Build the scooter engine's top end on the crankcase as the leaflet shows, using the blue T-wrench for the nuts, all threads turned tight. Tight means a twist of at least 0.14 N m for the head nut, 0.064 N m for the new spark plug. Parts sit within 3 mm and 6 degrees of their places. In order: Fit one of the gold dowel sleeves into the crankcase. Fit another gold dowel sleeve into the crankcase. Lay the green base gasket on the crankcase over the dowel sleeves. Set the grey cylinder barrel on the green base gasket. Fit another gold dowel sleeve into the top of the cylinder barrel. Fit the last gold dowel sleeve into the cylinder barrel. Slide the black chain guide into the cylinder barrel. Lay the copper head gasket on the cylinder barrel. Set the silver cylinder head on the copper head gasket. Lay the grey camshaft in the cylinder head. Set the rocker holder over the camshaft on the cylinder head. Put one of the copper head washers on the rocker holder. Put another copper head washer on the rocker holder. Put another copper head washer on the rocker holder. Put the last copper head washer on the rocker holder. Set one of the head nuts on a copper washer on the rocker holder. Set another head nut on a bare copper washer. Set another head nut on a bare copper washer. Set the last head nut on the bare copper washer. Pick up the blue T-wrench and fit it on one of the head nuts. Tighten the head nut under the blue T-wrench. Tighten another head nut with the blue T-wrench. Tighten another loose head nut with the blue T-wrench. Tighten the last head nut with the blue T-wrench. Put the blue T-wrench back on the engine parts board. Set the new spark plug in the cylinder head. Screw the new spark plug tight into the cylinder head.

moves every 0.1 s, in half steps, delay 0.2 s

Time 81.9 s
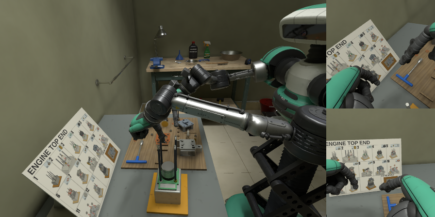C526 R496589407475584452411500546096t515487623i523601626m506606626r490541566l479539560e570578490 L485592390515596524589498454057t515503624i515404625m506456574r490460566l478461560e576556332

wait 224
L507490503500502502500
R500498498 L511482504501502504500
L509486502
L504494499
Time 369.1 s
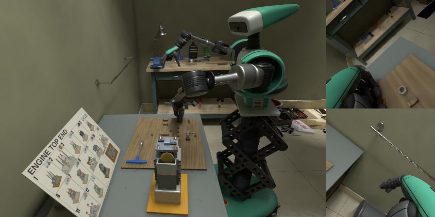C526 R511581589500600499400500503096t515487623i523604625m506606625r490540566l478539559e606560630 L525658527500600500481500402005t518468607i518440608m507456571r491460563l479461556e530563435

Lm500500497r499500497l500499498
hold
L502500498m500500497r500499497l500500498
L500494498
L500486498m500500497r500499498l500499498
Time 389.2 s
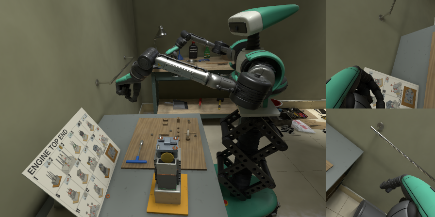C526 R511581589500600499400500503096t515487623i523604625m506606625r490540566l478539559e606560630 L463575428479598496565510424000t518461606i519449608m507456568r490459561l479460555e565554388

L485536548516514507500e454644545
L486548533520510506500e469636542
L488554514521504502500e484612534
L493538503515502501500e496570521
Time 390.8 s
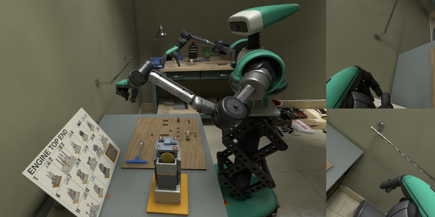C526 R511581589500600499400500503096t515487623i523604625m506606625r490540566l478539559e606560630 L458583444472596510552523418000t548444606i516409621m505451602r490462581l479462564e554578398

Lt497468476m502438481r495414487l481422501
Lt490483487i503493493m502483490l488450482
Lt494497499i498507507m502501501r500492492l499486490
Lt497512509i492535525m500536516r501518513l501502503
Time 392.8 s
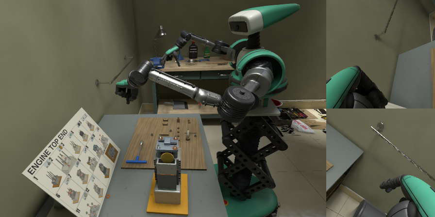C526 R511581589500600499400500503096t515487623i523604625m506606625r490540566l478539559e606560630 L458583444472596510552524418000t522456580i517452625m506456574r490460566l478461560e558565392

Le509474494
Le504478497
Le506478497
L500502500e506476497
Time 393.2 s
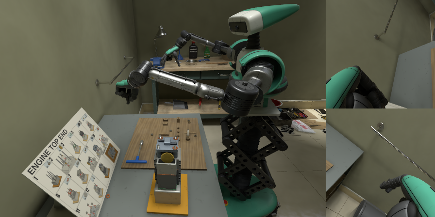C526 R511581589500600499400500503096t515487623i523604625m506606625r490540566l478539559e606559630 L458583444472596510552524418000t522456580i517452625m506456574r490460566l478461560e559559391

Le504474497
Le504476497
Re500498500 Le504476499
Re500496500 Le504474501
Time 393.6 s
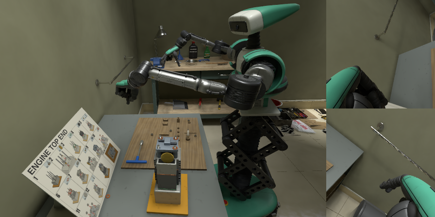C526 R511582589500600499400500503096t515487623i523604625m506606625r490540566l478539559e606559630 L458583444472596510552524418000t522456580i517452625m506456574r490460566l478461560e560554391

L502500500500498500500e506476501
Le504478501
hold
hold
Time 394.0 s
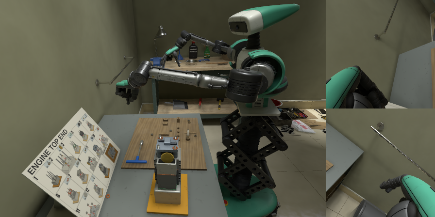C526 R511582589500600499400500503096t515487623i523604625m506606625r490540566l478539559e606559630 L458583444472596510552524418000t522456580i517452625m506456574r490460566l478461560e561549391

hold
L500516500
L500538500
L500564500
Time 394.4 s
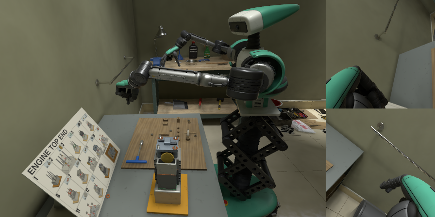C526 R511581589500600499400500503096t515487623i523604625m506606625r490540566l478539559e606559630 L458584444472596510552524418000t522456580i517452625m506456574r490460566l478461560e561549391

L500580500
L502592500e497520496
L502596502e494518501
L502596502e489520506
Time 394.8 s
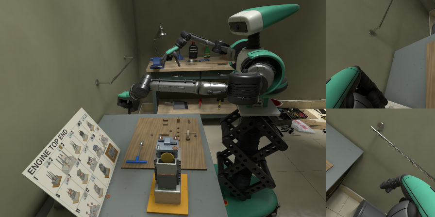C526 R511581589500600499400500503096t515487623i523604625m506606625r490540566l478539559e606559630 L458601444472596510552523418000t522456580i517452625m506456574r490460566l478461560e561553391

L502590500e487522507
L500568500
L502550500
L500522500
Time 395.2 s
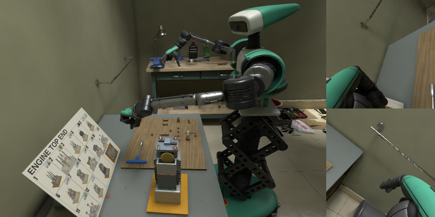C526 R511582589500600499400500503096t515487623i523604625m506606625r490540566l478539559e606559630 L458620444473596510552523418000t522456580i517452625m506456574r490460566l478461560e558557392

hold
hold
hold
hold
hold
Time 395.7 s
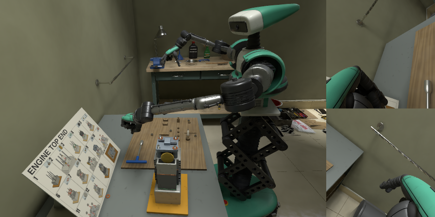C526 R511581589500600499400500503096t515487623i523604625m506606625r490540566l478539559e606559630 L458623444472596510552524418000t522456580i517452625m506456574r490460566l478461560e558558392

hold
L500498502
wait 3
B500503500
B500510500
B501520499
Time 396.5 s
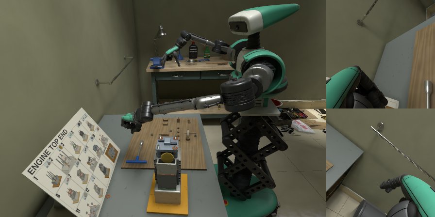C526 R511581589500600499400500503096t515487623i523604625m506606625r490540566l478539559e606559629 L458622444472596510552524418000t522456580i517452625m506456574r490460566l478461560e558558392

L499502492502502500500 B502531499
B502540499
B502547499
B503553499
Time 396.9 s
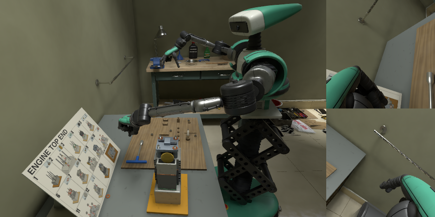C526 R508582578500600499400500504096t515487623i523604625m506606625r490540566l478539559e603559617 L455622433472596510551524418000t522456580i517452625m506456574r490460566l478461560e554559380

B503557498
B503558498
B503556498
B503553499
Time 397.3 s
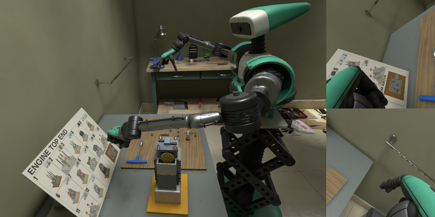C526 R503581558500600499400500504096t515487623i523604625m506606625r490540566l478539559e599559600 L449622413473596511551524417000t522456580i517452625m506456574r490460566l478461560e549559363

B502549499
B502542499
B502533499
B501523499
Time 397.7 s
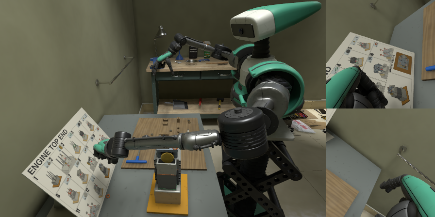C526 R497581534500600500400500504096t515487623i523604625m506606625r490540566l478539559e592559574 L442623390473596511551524417000t522456580i517452625m506456574r490460566l478461560e541559337

B500512499
hold
hold
hold
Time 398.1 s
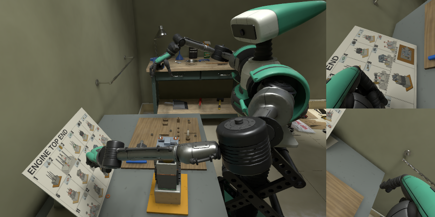C526 R495581528500600500400500505096t515487623i523604625m506606625r490540566l478539559e591559568 L440623384473596511550524417000t522456580i517452625m506456574r490460566l478461560e539559331

hold
hold
hold
hold
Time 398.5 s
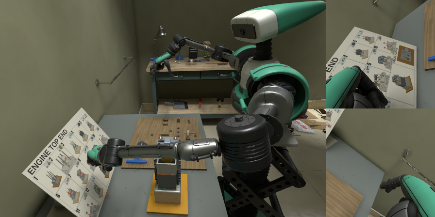C526 R495581529500600499400500505096t515487623i523604625m506606625r490540566l478539559e591559568 L440623384473596511550524417000t522456580i517452625m506456574r490460566l478461560e539559331

hold
hold
L500502500
L502514498
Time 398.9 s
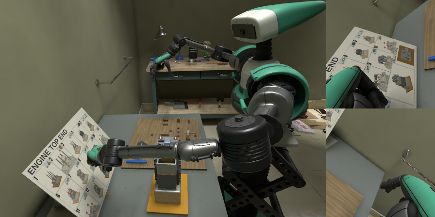C526 R496581529500600499400500505096t515487623i523604625m506606625r490540566l478539559e591559568 L440622385473596511550524417000t522456580i517452625m506456574r490460566l478461560e539559331

L502528498
L504548497
L506564499
L506572497500498500500
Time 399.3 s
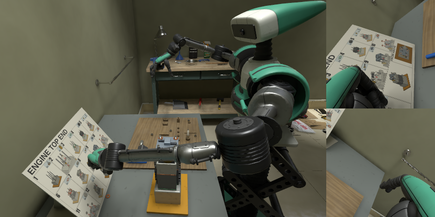C526 R496581529500600499400500505096t515487623i523604625m506606625r490540566l478539559e591559568 L441627384473596511550524417000t522456580i517452625m506456574r490460566l478461560e539560332

L504568497
L504554497e495536507
L504538497e504530501
L504520497e504516499
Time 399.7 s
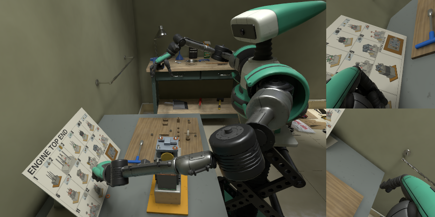C526 R495581529500600499400500505096t515487623i523604625m506606625r490540566l478539559e591559568 L442643384473596511551524417000t522456580i517452625m506456574r490460566l478461560e537568334

Le500506500
hold
hold
L494514499
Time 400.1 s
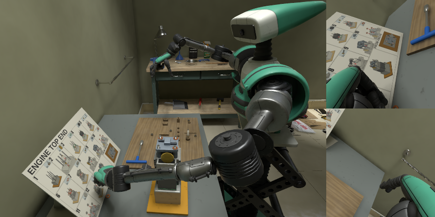C526 R496581529500600499400500505096t515487623i523604625m506606625r490540566l478539559e591559568 L442646384473596511551524417000t522456580i517452625m506456574r490460566l478461560e538570334

L486530501e489528516
L484536501e489536518
L485530499e491532516
L490520500498500500500e492522514
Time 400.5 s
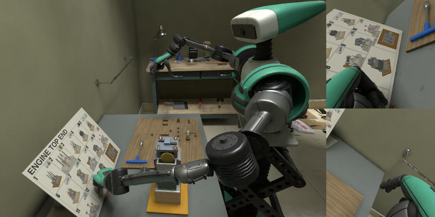C526 R496581529500600499400500505096t515487623i523604625m506606625r490540566l478539559e591559568 L440651384473596511551524418000t522456580i517452625m506456574r490460566l478461560e536575336

L496514501e498516509
L500512498e501512504
L500514498e501512504
L498512500
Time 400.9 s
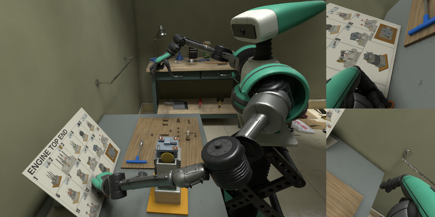C526 R496581529500600499400500505096t515487623i523604625m506606625r490540566l478539559e591559568 L438655384473596510551523417000t522456580i517452625m506456574r490460566l478461560e535579338

L500510502
hold
L502504500
hold
